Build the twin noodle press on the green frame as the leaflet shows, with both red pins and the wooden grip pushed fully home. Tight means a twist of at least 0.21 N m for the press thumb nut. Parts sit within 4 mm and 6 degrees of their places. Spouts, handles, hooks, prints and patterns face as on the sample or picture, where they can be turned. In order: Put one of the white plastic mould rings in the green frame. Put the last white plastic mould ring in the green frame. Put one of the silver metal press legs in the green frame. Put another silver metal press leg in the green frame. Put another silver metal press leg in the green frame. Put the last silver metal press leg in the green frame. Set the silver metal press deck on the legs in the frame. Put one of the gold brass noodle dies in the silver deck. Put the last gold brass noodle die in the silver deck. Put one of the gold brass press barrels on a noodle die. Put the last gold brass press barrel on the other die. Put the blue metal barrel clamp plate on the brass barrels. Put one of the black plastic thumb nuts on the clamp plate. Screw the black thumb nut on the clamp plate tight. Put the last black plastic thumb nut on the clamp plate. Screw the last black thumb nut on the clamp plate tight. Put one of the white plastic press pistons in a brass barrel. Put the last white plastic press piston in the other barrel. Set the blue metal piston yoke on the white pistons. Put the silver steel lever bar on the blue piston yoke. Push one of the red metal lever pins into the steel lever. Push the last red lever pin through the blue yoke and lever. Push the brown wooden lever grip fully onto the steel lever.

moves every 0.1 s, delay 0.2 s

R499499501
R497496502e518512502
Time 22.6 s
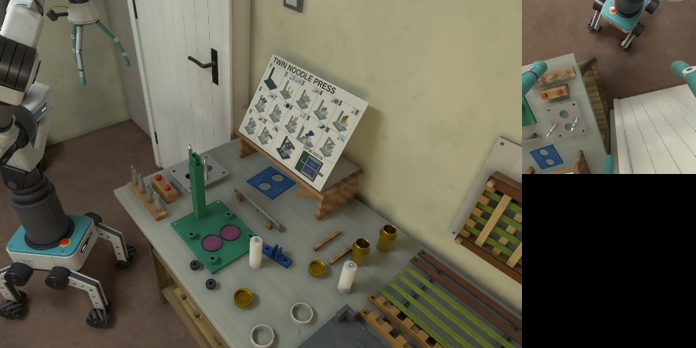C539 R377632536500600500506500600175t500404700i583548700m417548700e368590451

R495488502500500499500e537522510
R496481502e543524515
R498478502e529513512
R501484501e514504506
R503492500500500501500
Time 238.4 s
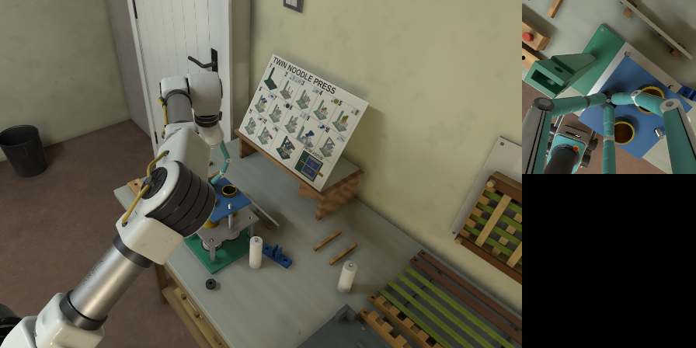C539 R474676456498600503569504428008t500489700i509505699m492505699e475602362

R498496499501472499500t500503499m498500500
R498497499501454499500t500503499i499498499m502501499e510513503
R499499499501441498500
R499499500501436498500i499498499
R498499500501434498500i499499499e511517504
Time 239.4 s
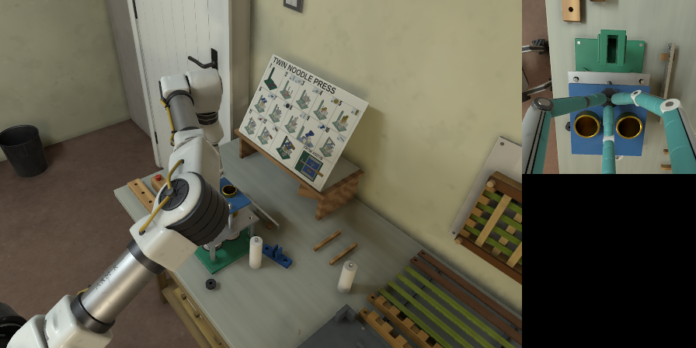C539 R474674456498600503595501531008t500489699i509505699m490505700e481610362

R498499500502433498500
R499500499501434498500
R499499500501434498500e506516506
R499499500501433498500
R498499500501433498500e504513504
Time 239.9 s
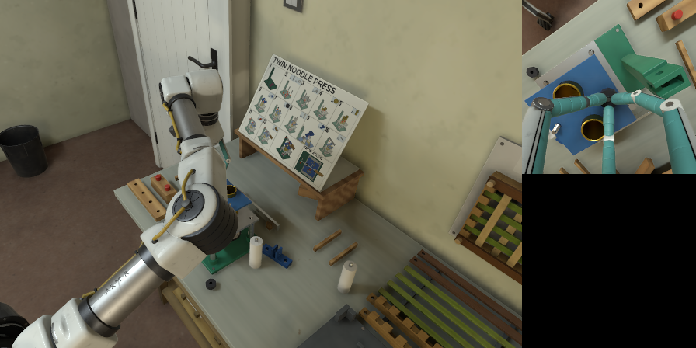C539 R474674456498600503519497598008t500489699i509505699m490505700e485617363

R498500499501433498500
R498499500501433498500
R498499499501433498500e503512504
R499499500502433498500
R499499500502433498500
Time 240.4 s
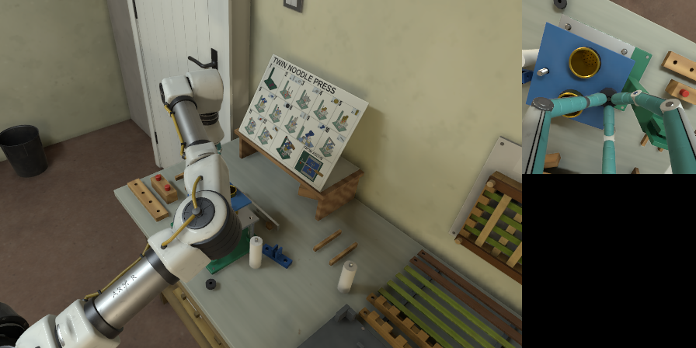C539 R474674456498600503437496578008t500489699i509505699m490505700e487621364

R499499499502433497500e503511504
R499499500501434497500
R498499499501434497500
R498499500501433498500e501511505
R499500500501433498500
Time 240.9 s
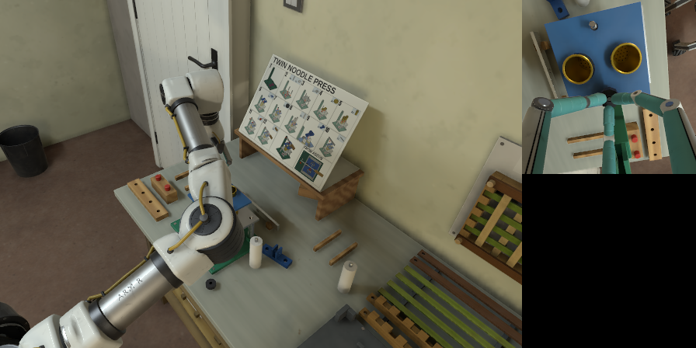C539 R474674456498600503401499483008t500489699i509505699m490505700e488626366

R499499500501433498500e500504501
R498499500501433498500e499499499
R498498500502433498500
R498498499502433498500e501505503
R499500499501437498500
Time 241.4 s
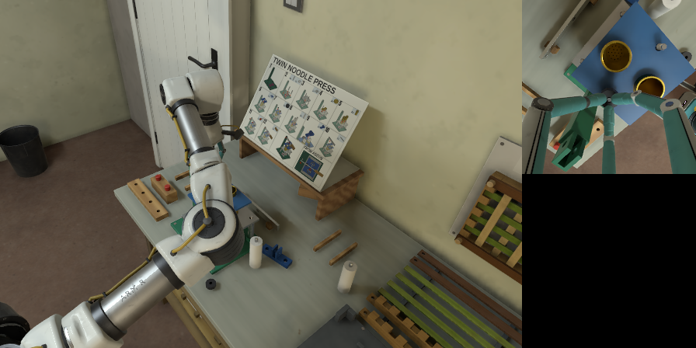C539 R474675456498600503458502409008t500489699i509505699m490505700e488627366

R499499500501455498500
R498499500501475499500
hold
hold
hold
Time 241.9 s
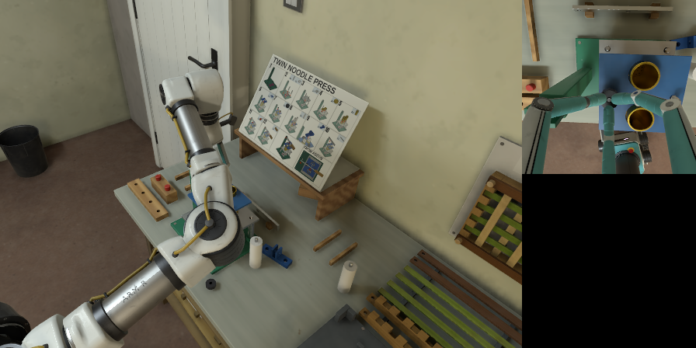C539 R474674456498600503524504403008t500489699i509505699m490505700e489630367

hold
R499503499
R499508499500501500500
R499509500500504500500e502505500
R498507500499511500500e500502500
R498507501499528501500e500500499
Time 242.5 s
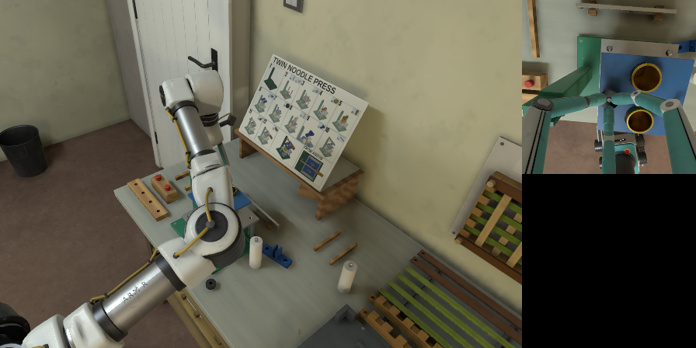C539 R474676456498600503525504403008t500489699i509505699m491505700e489630366

R499507501499546502500e500498500
R499507501499559502500i500501501e500496498
R499507500498565502500e500497498
R499507500498567502500e499495499
R499507500498568502500e499495498
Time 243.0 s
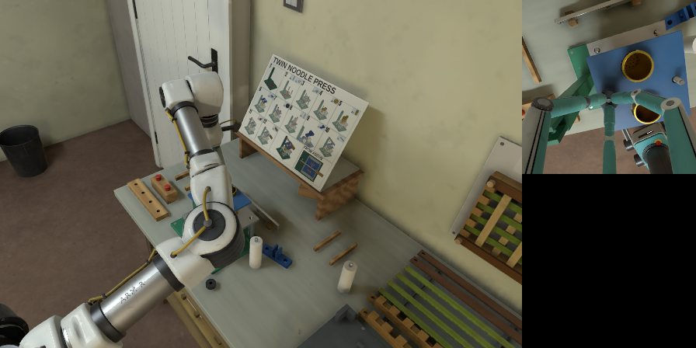C539 R474676456498600504473503404008t500490699i509504699m492506699e489628366

R499507500498568502500i499502502e499496499
R499507500498568502500e499495497
R499507500498567503500m498499501e499495497
R499507500498567503500t500500501e498493498
R499507500498568502500i500503502e498494498
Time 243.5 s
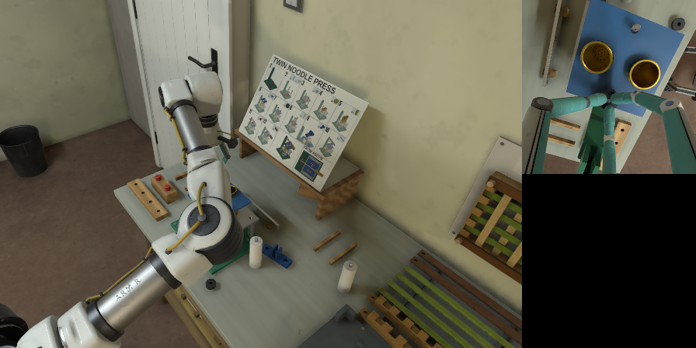C539 R474676456498600503409500458007t500490699i509504699m491505699e488624365

R499508501498568502500e497493499
R499508501498568502500e498493497
R499508501499568502500i501502502e497493499
R499508500499568502500t500499501e498492498
R499508500499568502500e497491499
